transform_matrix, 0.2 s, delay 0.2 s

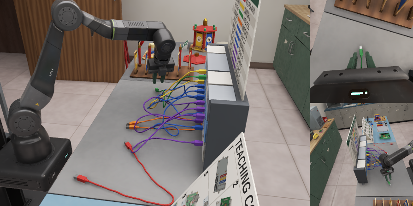R 547 304 68, -15 38 -91, 93 37 0, 25. Base. Camera 699 -855 591, -13 87 -48, 99 14 0
matrix: -0.340 0.928 -0.151 0.547 0.847 0.372 0.380 0.304 0.409 0.001 -0.912 0.068; gripper: 0.025
base: 0.000 0.000 0.000

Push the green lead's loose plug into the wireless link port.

matrix: -0.341 0.929 -0.145 0.546 0.854 0.371 0.364 0.303 0.392 0.001 -0.920 0.061
